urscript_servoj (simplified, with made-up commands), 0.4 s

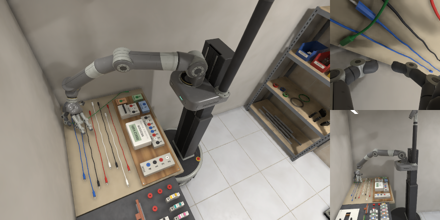R joints 15 81 -15 52 -106 -64 15, 790 -149 914, 26 41 -87, -64 75 16, 24, tips 0 -25 158, 30 124 157, 0 23 160, -30 124 157. Torso joints 973. Base. Camera 624 668 1952, -34 -55 -76, -90 42 11
servoj([0.2585, 1.4083, -0.2686, 0.9089, -1.8428, -1.1149, 0.2574])
rq_move(214)
set_thumb([0.000, -0.025, 0.158])
set_index([0.030, 0.124, 0.157])
set_middle([0.000, 0.023, 0.160])
set_ring([-0.030, 0.124, 0.157])
set_torso([0.973])
set_base([0.000, 0.000, 0.0000])

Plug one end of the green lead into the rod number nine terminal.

servoj([0.2287, 1.3563, -0.3164, 1.0240, -1.7868, -0.9294, 0.3754])
rq_move(215)
set_middle([0.000, 0.022, 0.160])
set_base([0.000, 0.000, -0.0001])
